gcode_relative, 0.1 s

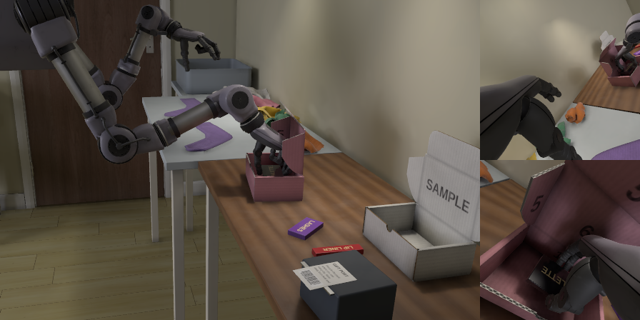R 575 -364 53, -1 0 -100, 95 -31 -1, 50, tips 14 14 124, 23 79 125, 5 79 126, -12 43 56, -28 40 50. L 537 142 274, 30 -27 -91, -68 61 -41, 96, tips 15 12 123, 26 -105 124, 5 -107 125, -11 -40 66, -27 -37 59. Base. Camera 14 -1486 508, 36 87 -32, 93 -38 3

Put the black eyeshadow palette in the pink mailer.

T1 G91 G1 X0.5 Y0.1 Z-7.8 A0.0 B0.0 C0.0 S35.3
